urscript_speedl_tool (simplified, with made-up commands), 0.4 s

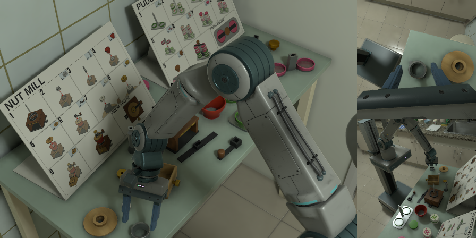R -107 1034 697, -14 88 -45, -95 0 31, 63. Camera 1095, -1 70 72, 100 1 0

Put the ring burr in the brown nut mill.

speedl(in_tool([-0.015, 0.000, 0.029, 0.00, 0.00, 0.00]), a=5)
rq_move(108)
